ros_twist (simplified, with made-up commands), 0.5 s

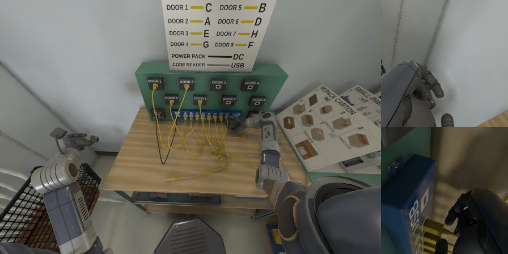R 636 -325 81, 64 77 0, 0 1 -100, 11, tips 17 29 107, 17 66 107, 6 44 70, -10 41 64, -21 39 59. L 511 350 221, 79 -31 -53, -38 -93 -3, 15, tips 17 -26 107, 17 -68 108, 7 -44 74, -10 -40 66, -21 -39 59. Base. Head -9 48. Camera 112 -14 647, 66 -11 -74, -16 -99 0

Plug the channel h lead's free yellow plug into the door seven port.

right_twist: {linear: {x: -0.091, y: -0.001, z: 0.027}, angular: {x: -0.40, y: -0.06, z: 0.06}}
right_gripper: {position: 0.014}
right_thumb: {thumb_x: 0.000, thumb_y: -0.006, thumb_z: 0.000}
right_index: {index_x: 0.000, index_y: 0.001, index_z: 0.002}
right_middle: {middle_x: 0.000, middle_y: 0.000, middle_z: 0.007}
right_ring: {ring_x: 0.000, ring_y: 0.000, ring_z: 0.003}
right_little: {little_x: 0.000, little_y: 0.000, little_z: 0.000}
left_twist: {linear: {x: -0.060, y: 0.118, z: 0.003}, angular: {x: -0.09, y: 0.35, z: 0.11}}
left_gripper: {position: 0.015}
left_thumb: {thumb_x: 0.000, thumb_y: 0.000, thumb_z: 0.000}
left_index: {index_x: 0.000, index_y: 0.000, index_z: 0.000}
left_middle: {middle_x: 0.000, middle_y: 0.000, middle_z: 0.000}
left_ring: {ring_x: 0.000, ring_y: 0.000, ring_z: 0.000}
left_little: {little_x: 0.000, little_y: 0.000, little_z: 0.000}
cmd_vel: {linear: {x: 0.000, y: 0.000}, angular: {z: 0.000}}
head: {pan: 0.00, tilt: 0.00}
